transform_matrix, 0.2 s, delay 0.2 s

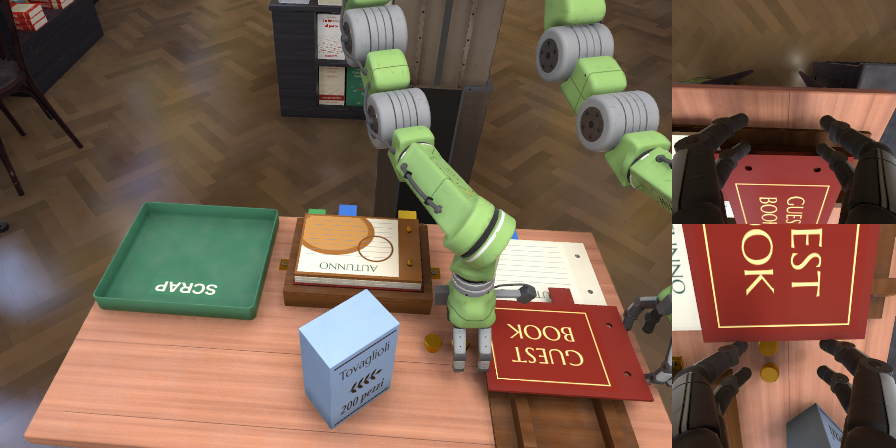R 616 43 907, -1 11 -99, 100 4 -1, 80, tips 19 -48 147, 18 48 147, -18 48 147, -18 -48 147. L 604 336 908, -1 -12 -99, 100 4 -1, 79, tips 18 48 147, 18 -48 147, -18 -48 147, -18 48 147. Base. Camera 1090 -114 1609, -71 -9 -69, -12 99 0
right matrix: -0.043 0.999 -0.012 0.616 0.993 0.044 0.112 0.043 0.113 -0.007 -0.994 0.907; gripper: 0.080; thumb: 0.019 -0.048 0.147; index: 0.018 0.048 0.147; middle: -0.018 0.048 0.147; ring: -0.018 -0.048 0.147
left matrix: -0.041 0.999 -0.009 0.604 0.992 0.040 -0.120 0.336 -0.119 -0.014 -0.993 0.908; gripper: 0.079; thumb: 0.018 0.048 0.147; index: 0.018 -0.048 0.147; middle: -0.018 -0.048 0.147; ring: -0.018 0.048 0.147
base: 0.000 0.000 0.000

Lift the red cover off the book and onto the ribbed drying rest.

right matrix: -0.046 0.999 0.000 0.646 0.991 0.046 0.123 0.049 0.123 0.006 -0.992 0.884; thumb: 0.020 -0.048 0.146; index: 0.018 0.048 0.146
left matrix: -0.037 0.999 0.001 0.634 0.992 0.037 -0.121 0.334 -0.121 -0.004 -0.993 0.883; gripper: 0.080; middle: -0.018 -0.049 0.146; ring: -0.018 0.048 0.146
